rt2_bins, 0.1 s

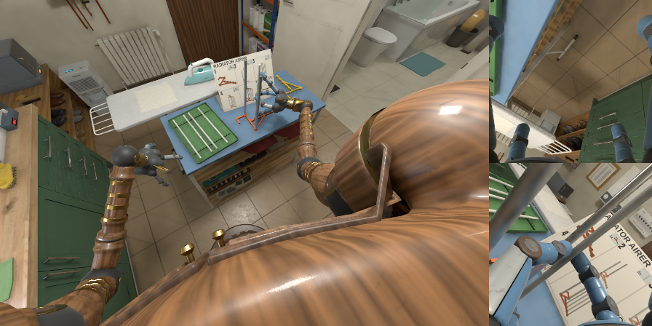R 793 -431 194, 67 74 0, 74 -67 0, 2, tips 0 -10 177, 141 0 162, 2 11 177, -139 0 163. L 639 211 100, 38 -7 -92, -92 2 -38, 195, tips 0 110 179, 110 0 179, 0 -110 179, -110 0 179. Base. Camera 93 -27 855, 43 -20 -88, -42 -91 0

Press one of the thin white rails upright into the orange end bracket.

0 128 128 126 128 128 128 255 128 128 127 128 128 128 128 128 128 129 128 129 128 128 128 128 128 128 0 128 128 128 128 128 128 128 128 128 128 128 128 128 128 128
